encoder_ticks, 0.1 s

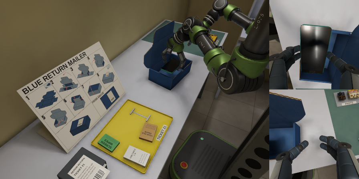R joints 14 -15 117 42 -92 68, 443 -228 155, 42 -3 -91, 7 -100 6, 30, tips 0 -24 145, 12 23 146, -12 23 146. L joints -38 -6 106 -26 -71 -137, 421 16 119, -2 0 -100, 100 7 -2, 65, tips 0 41 145, 12 -42 146, -12 -42 147. Torso joints 707. Base. Camera 35 778 667, 49 -57 -66, -75 -66 1
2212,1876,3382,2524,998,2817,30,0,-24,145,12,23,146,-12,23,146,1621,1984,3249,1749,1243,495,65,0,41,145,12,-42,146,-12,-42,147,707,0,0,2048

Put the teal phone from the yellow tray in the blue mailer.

2212,1875,3383,2525,998,2816,30,0,-24,145,12,23,146,-12,23,146,1595,2050,3157,1740,1267,519,51,0,24,142,12,-27,145,-12,-27,145,707,0,0,2048
